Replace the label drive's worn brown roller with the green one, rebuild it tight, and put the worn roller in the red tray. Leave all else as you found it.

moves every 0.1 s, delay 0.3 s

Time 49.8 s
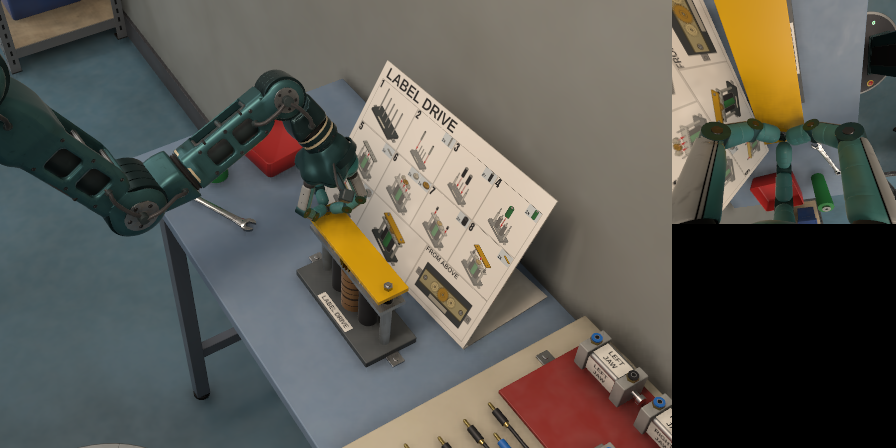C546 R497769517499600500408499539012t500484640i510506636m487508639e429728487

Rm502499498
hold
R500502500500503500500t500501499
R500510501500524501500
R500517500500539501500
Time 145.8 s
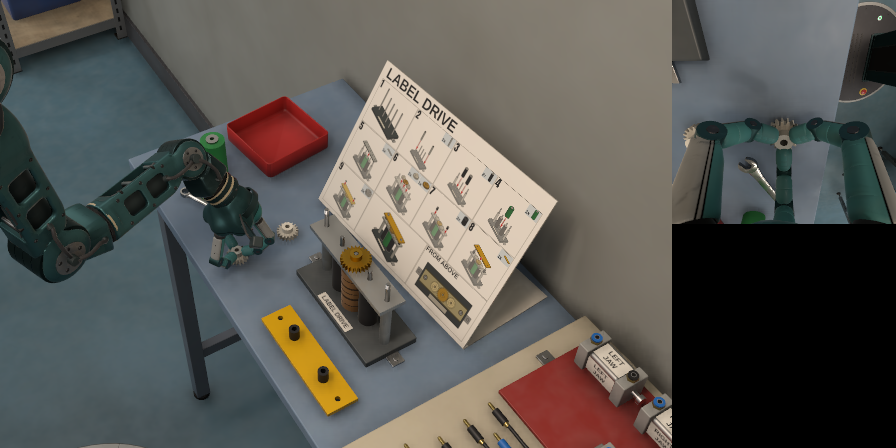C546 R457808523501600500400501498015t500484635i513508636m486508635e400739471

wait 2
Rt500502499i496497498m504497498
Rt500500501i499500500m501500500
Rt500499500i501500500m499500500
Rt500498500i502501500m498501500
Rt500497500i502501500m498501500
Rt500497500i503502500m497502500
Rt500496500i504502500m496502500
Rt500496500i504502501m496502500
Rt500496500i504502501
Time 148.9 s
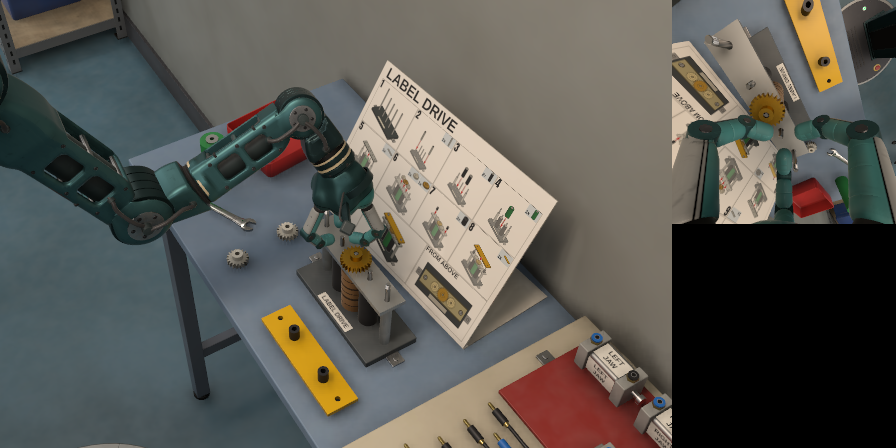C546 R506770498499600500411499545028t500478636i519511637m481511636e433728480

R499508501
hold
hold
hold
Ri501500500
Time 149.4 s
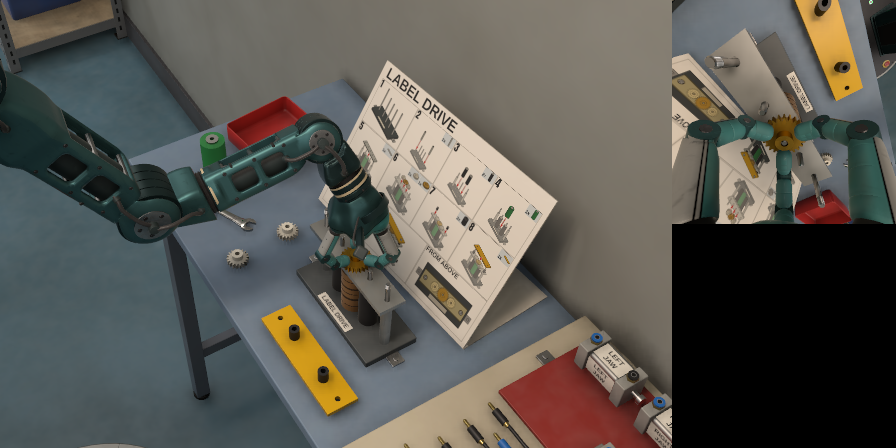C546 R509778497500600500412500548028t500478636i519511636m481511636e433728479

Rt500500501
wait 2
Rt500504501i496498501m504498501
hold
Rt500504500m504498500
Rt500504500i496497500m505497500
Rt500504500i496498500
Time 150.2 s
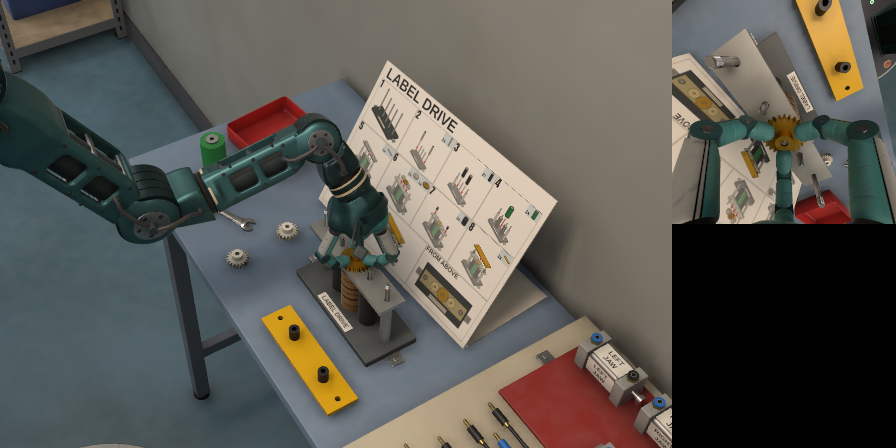C546 R509778497500600500412500548022t500481637i517510637m483510637e433728479

Rm500500499
Rt500500499i497498498m503498498
Rt500502496i494497495m506496495
Rt500505495i492495493m510495493
Ri493496495m508495495
R500495500t500504498
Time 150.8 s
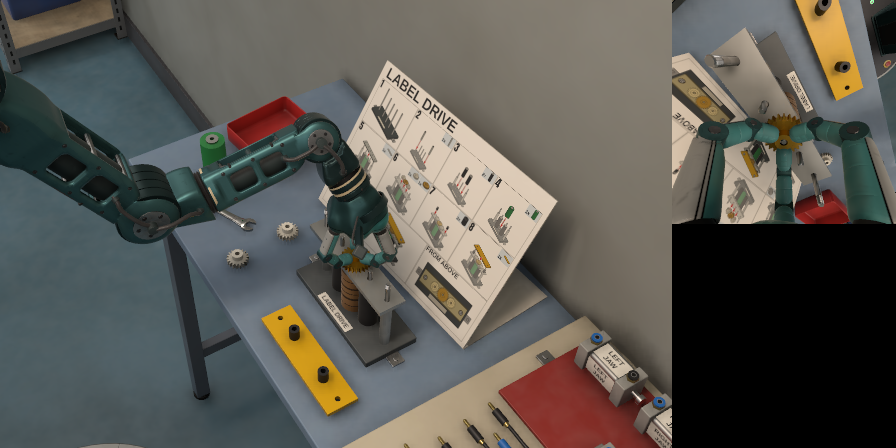C546 R509778497500600500412500548016t500484636i514508636m485509636e433728479

R500486500
R500478500
R499475500
R490481503
R477490508
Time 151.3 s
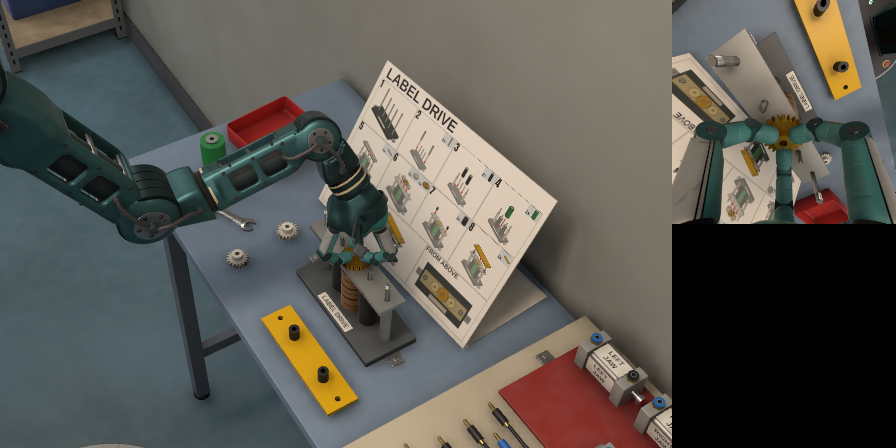C546 R509775497500600500412500548015t500484635i513508635m486508636e434728480

R464501511
R456508514
R453516514
R454522514
R458529512
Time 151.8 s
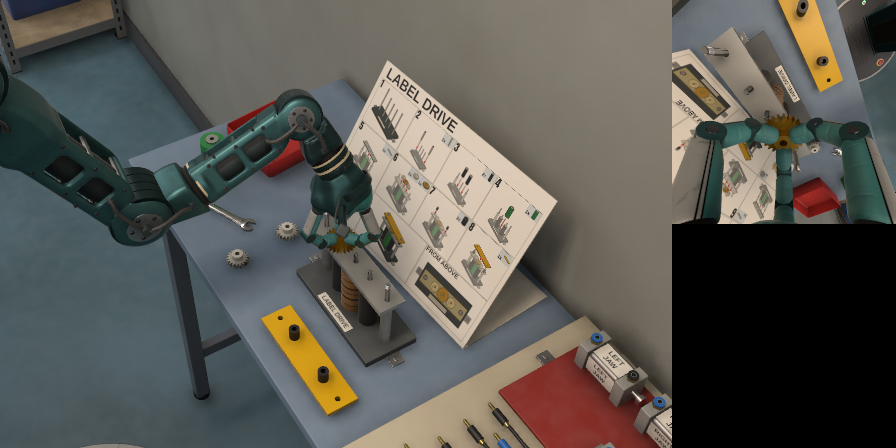C546 R498769500500600500412500548015t500484635i513508635m486508636e424732479

R463534512
R469540510
R475545508
R482547505
R489545503500501500500
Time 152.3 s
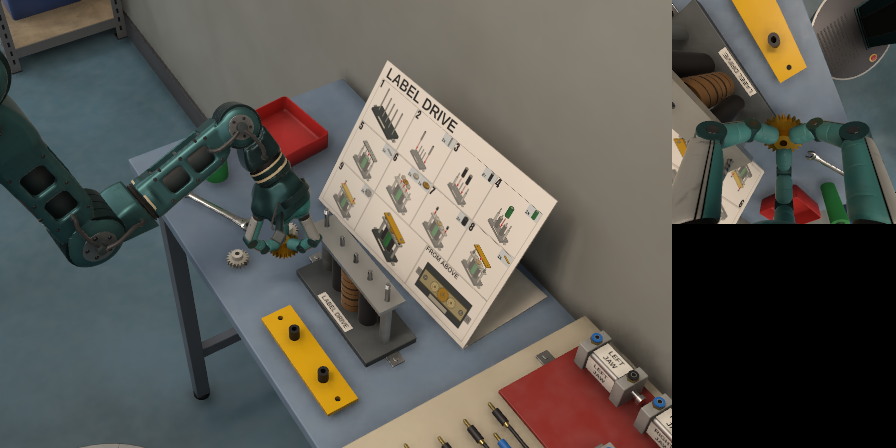C546 R476784507500600500412500548015t500484635i513508635m486508636e408738475

R495538502
R498527501
R500515500
R500506500m508495494
hold
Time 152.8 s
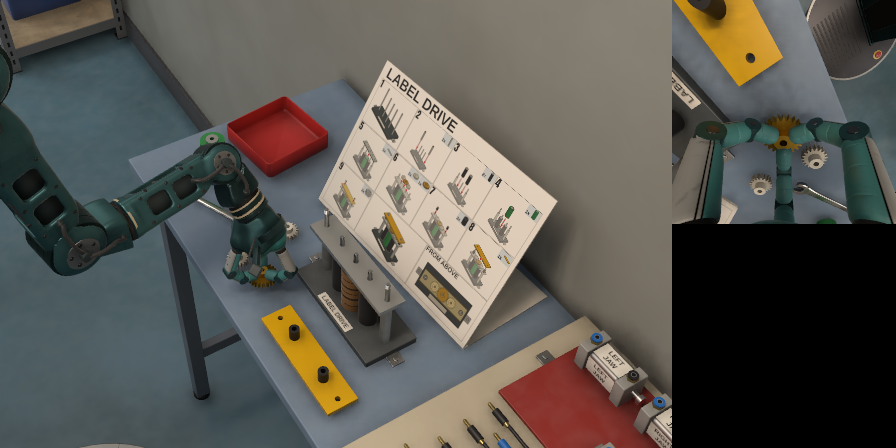C546 R469806509500600500413500549015t500484635i513508635m486508636e406738474

hold
hold
hold
R500500500
hold
hold
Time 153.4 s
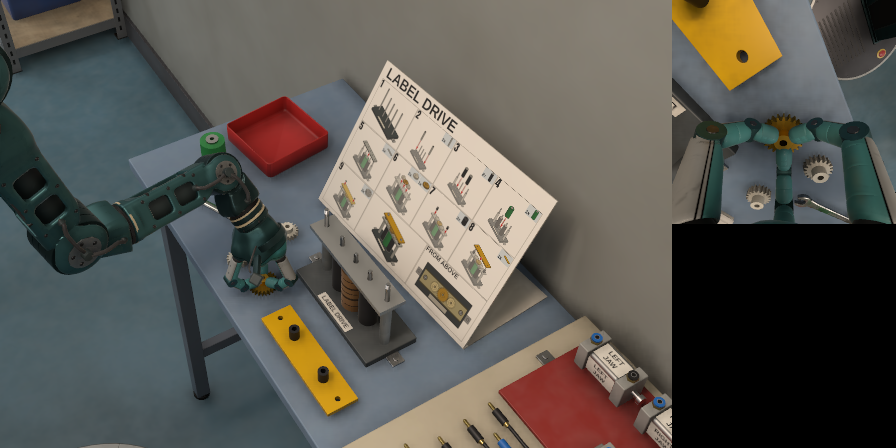C546 R469808509500600500413500549015t500484635i513508635m486508636e406738474

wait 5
Rt500503498i495497497m505496496
Rt500501499i498499499m502499499
Rt500499500i501500500m499500500
Rt500498500i501501500m499501500
Rt500498500i502501500m498501500
Rt500497500i502501500m498501500
Rt500495500i506503500m495503500
Ri507504501m494503501
Rt500496501m494503501
Ri503502501
R500499500
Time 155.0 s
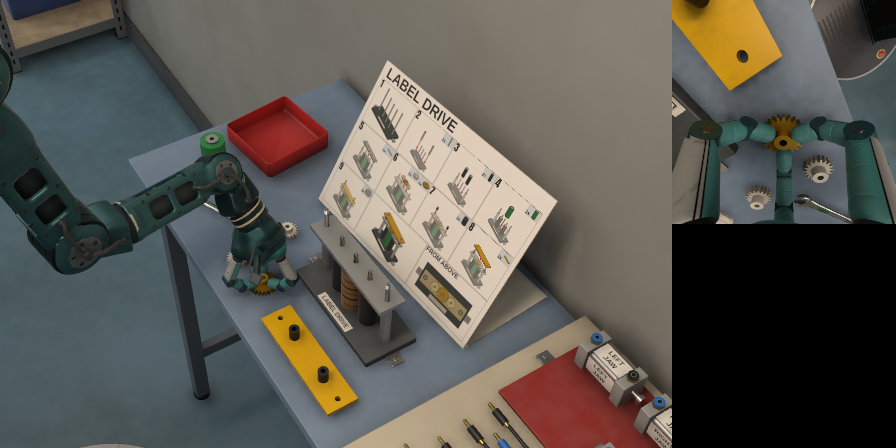C546 R469808509500600500413500549026t500478635i518511635m482511636e406738474

R500495500
R500490500i499500500m500500501
R500489499m501499500
R499491499
hold
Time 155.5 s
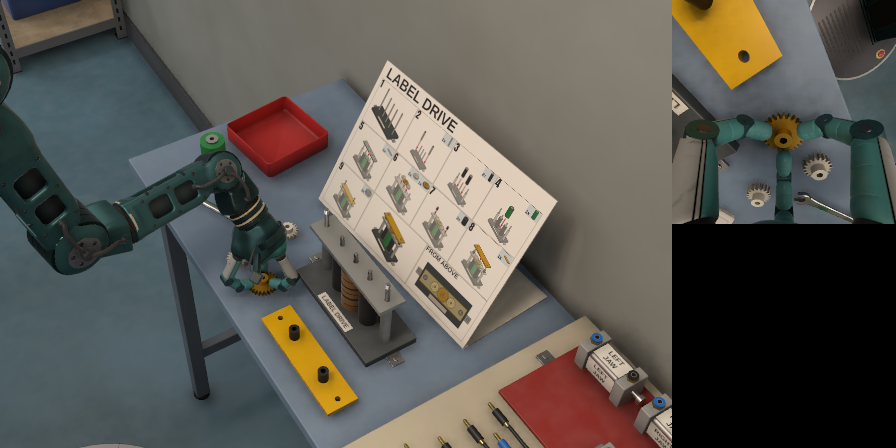C546 R469806509500600500413500549033t500476636i521512636m478513636e406738474

R500498500
hold
hold
hold
Rt500500501i500500501m500500501
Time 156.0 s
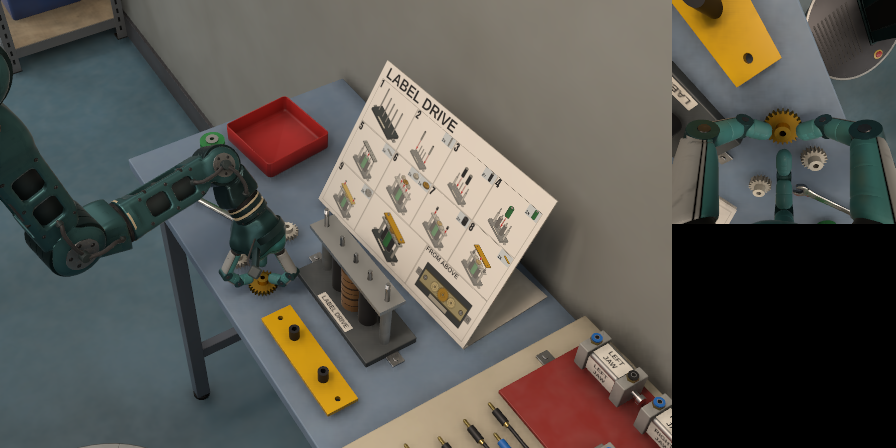C546 R469804509500600500413500549031t500476636i521512636m479512636e405739473

Rt500492507i507504507m493504507
Rt500475515i524514516m476514516
Rt500455516i541523516m460523516
Rt500450509i540523510m460523510
Ri531518501m469518501
Rt500482498
hold
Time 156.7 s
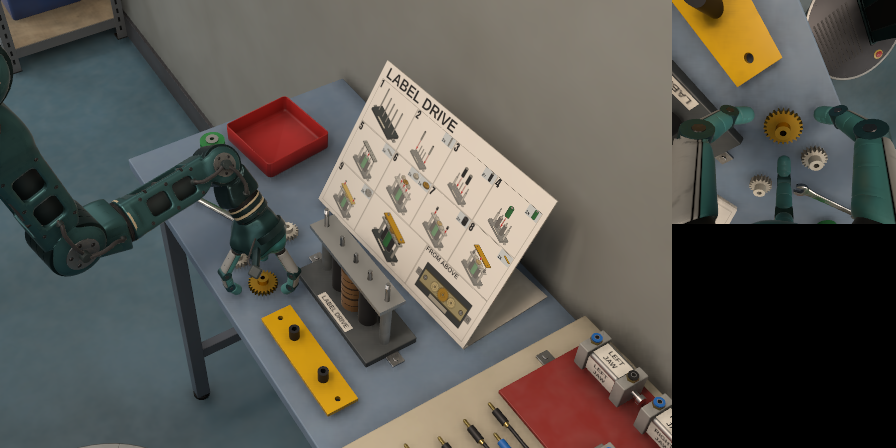C546 R469804509500600500413500549115t500434655i557533655m443533655e405739473

hold
R501488500t500507499i498499499m502499499
R502475500t500514500i493496500m507496500
R506461498i490494500m509495500
R511454497t500509500i490494500m509495500
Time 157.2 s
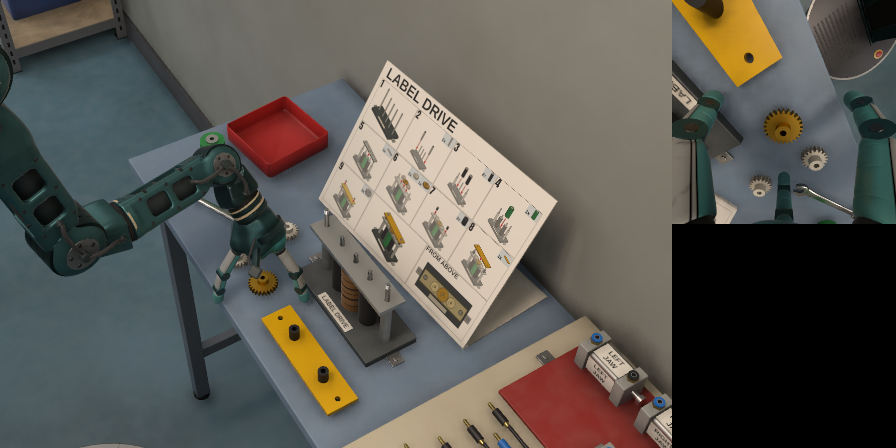C546 R469802509500600500413500549148t500418653i572541653m428542653e405739473

R518451496i491495499m509495499
R523453495t500504499i491495499m509495499
R529457493t500504500i490494500m509495500
R533460492t500506500i489494500m510494500
R537464490t500507500i490494500m511494500
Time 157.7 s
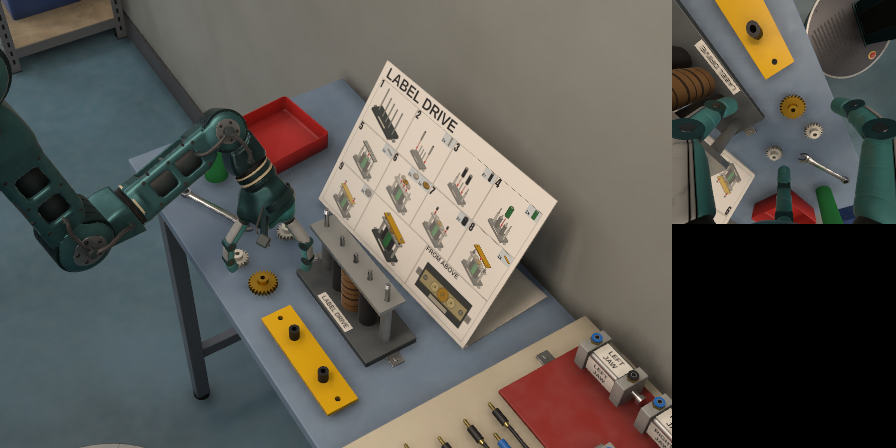C546 R476779507500600500413500549116t500433653i557533652m443533653e410737476

R540468489t500508500i496497500m504498500
R544475488t500508500i497498500m504498500
R546482489t500508500m502499500
R543495489t500498500i495497500m505497500
R536507491t500497500i499500500m502499500
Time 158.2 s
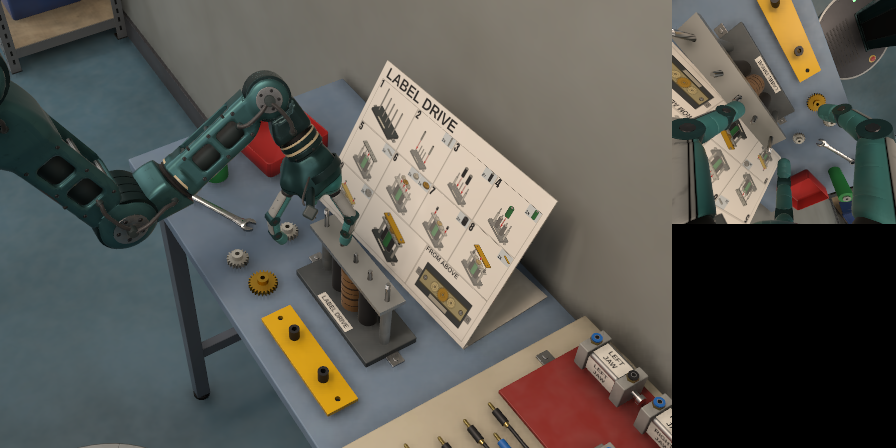C546 R496761502500600500413500549093t500443653i546526652m453527653e428730482

R522515494t500502500
R510516498t500506500i496498500m504498500
R502511500t500501500i501501500m499500500
Rt500501500i499500500m501500500
Rt500501500i503501500m498501500
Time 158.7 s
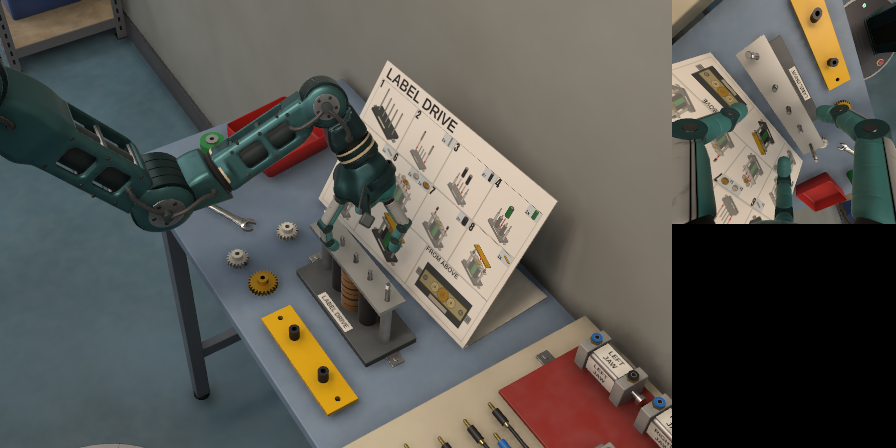C546 R512764498499600500413500549086t500447653i543525652m457525653e438725482

hold
R500500500500499500500
hold
hold
R499510500
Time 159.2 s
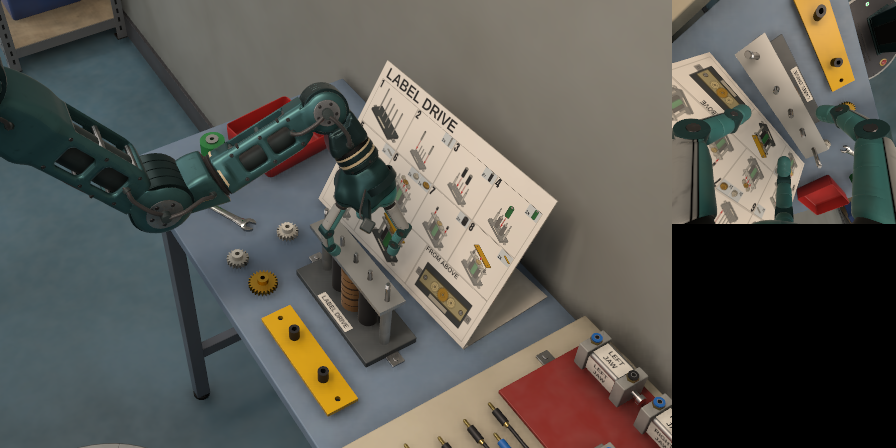C546 R512765498500600500413500549085t500448653i544525652m456525653e438725482

R500519500
R500525500
R500525500
R500523500
R500518500
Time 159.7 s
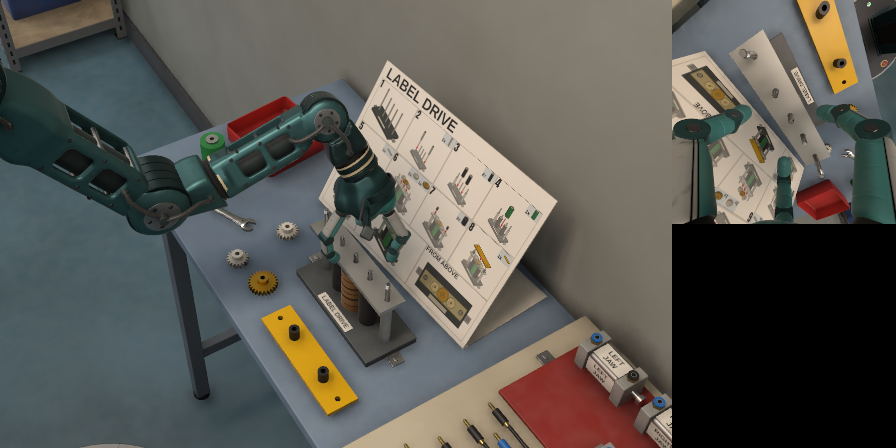C546 R512772498500600500412500548086t500449653i544526652m456525653e437726481

R500510500
hold
hold
R500500500
hold
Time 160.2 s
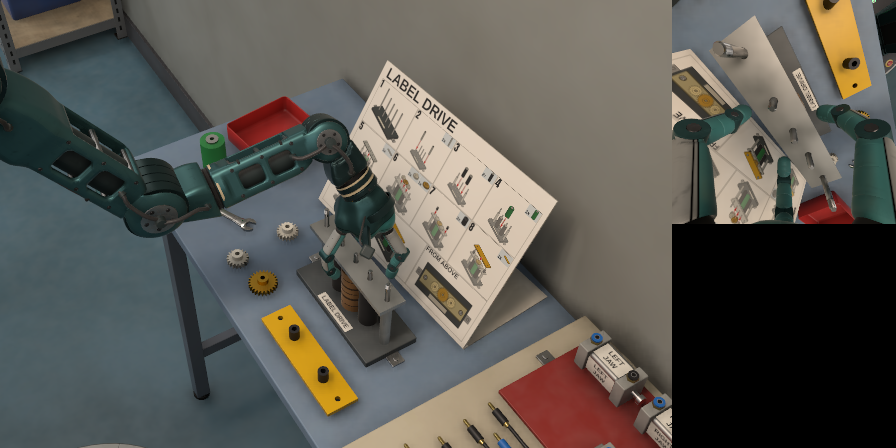C546 R512779498500600500412500548086t500449653i544526652m456525653e436726481

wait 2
Rt500506500i495497500m505497500
Rt500511500i490494500m510494500
Rt500512500i490494500m510494500
Rt500504500i497498500m502499500
Rt500504499i495497499m505497499
Rt500507498i490494497m509495497
Rt500511497i485491496m514492496
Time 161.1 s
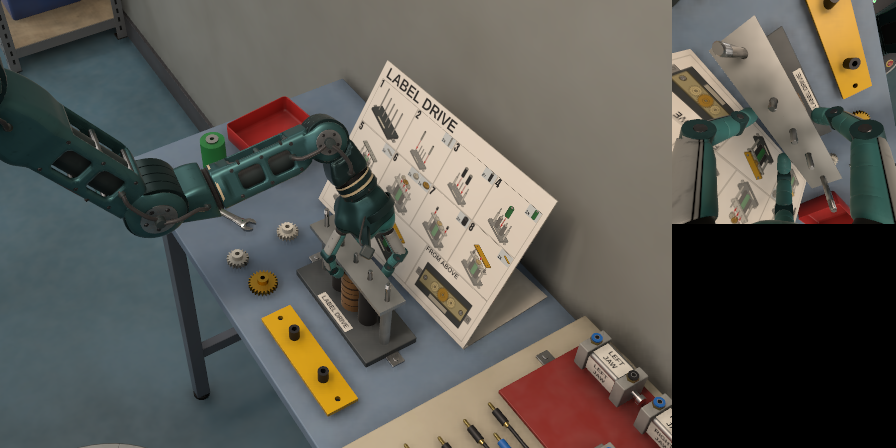C546 R512780498500600500412500548066t500459653i537521653m464521653e436726481

hold
R500494500t500509498i482490495m512493497
R499485500i483490496
R499476500i483490496m510495498
R499471499
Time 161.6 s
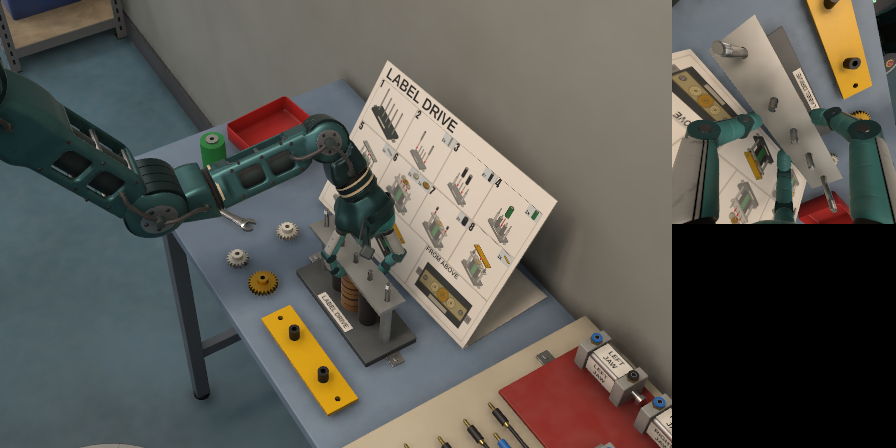C546 R512779498500600500412500548058t500465651i536521652m469518651e436726481

R499470499m510496497
R499472499m510496497
R495479493m510496497
R489489483m510497498
R481502473t500505499i483490495m510498498
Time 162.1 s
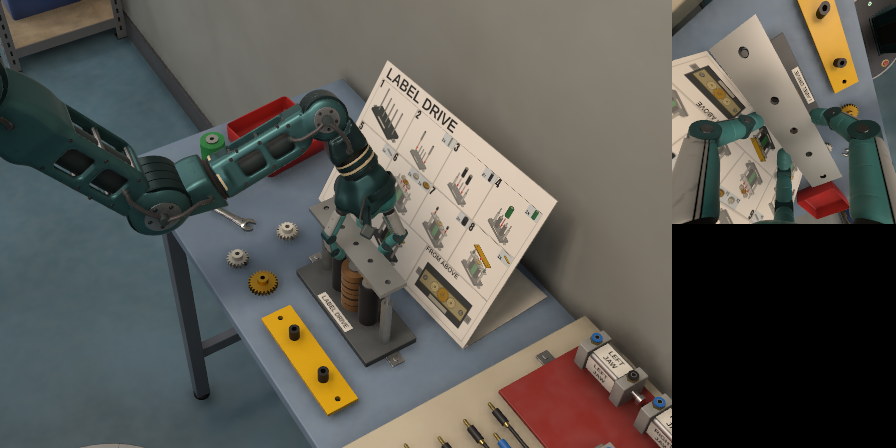C546 R512766498500600500412500548057t500466651i537521653m470517651e437725481

R476513465m509498498
R474524462t500506499i484491496m509495497
R475531463500501500500t500505499m508495497
R477537467i485491496
R481542473t500504499i486492497m507496498
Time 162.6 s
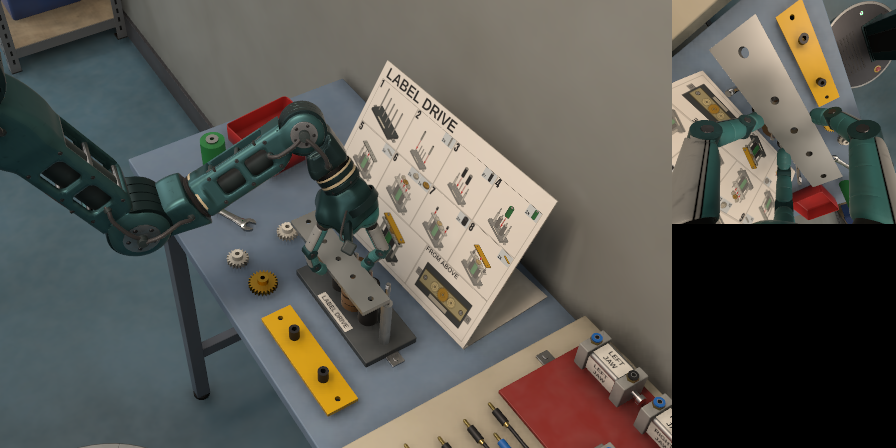C546 R502768484500600500412500548057t500466652i537521653m471517652e427732473

R486545479t500503499m506497498
R491545486i487492497
R494539493m505497499
R497529497
R499516499m505497498
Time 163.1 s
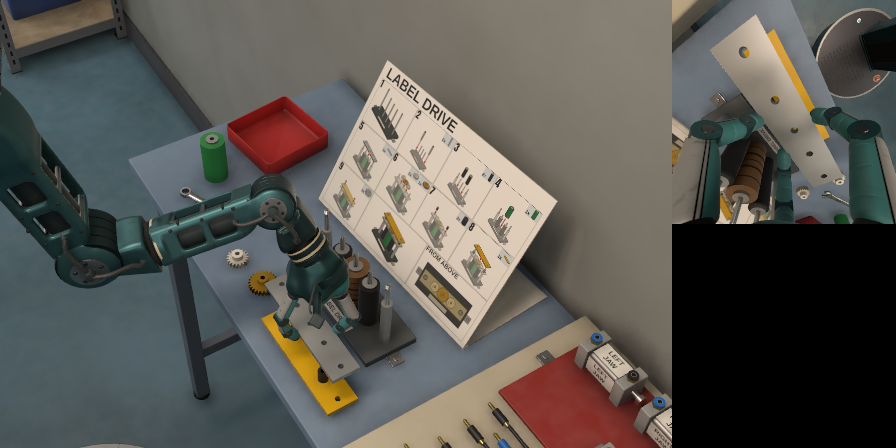C546 R493790471500600500413500549057t500466652i537522653m471517651e413738466

R500507500
hold
hold
Rt500504499i485491496m507496498
Rt500505499
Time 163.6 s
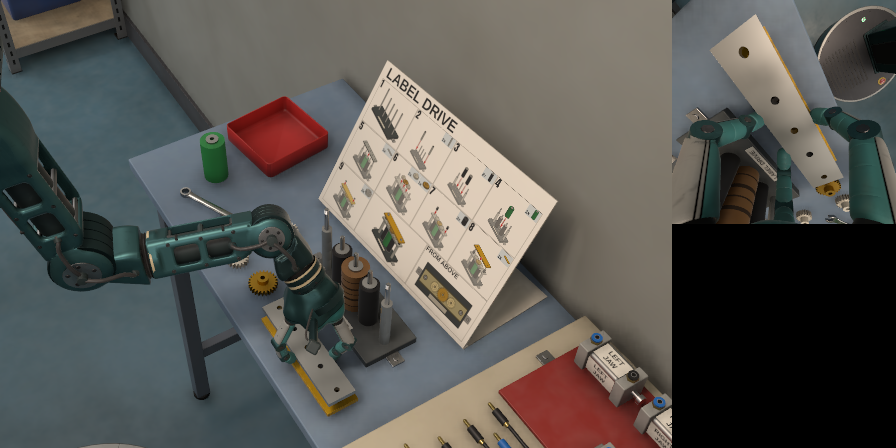C546 R492799470500600500413500549057t500466652i537522653m471517651e412738466

hold
R500500500
hold
Rt500503499i486492497m505497499
Rt500497500i493496498m499500500
Rt500491501i500500499m492504501
Rt500489501i502501500m490506501
Rt500490501i502501500m490506501
Rt500495500i502501500
Rt500499500m498501500
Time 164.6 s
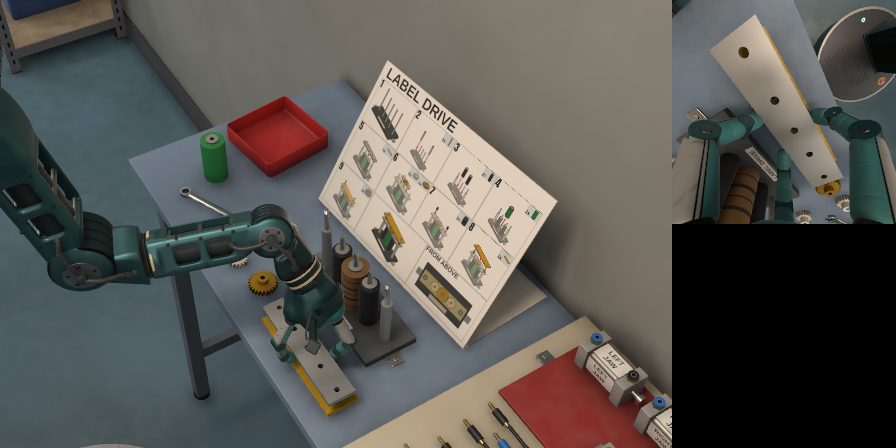C546 R492799470500600500413500549064t500461652i538522652m467519652e412738466

hold
R500494500
R500484500
R502471503i499500500
R506461509
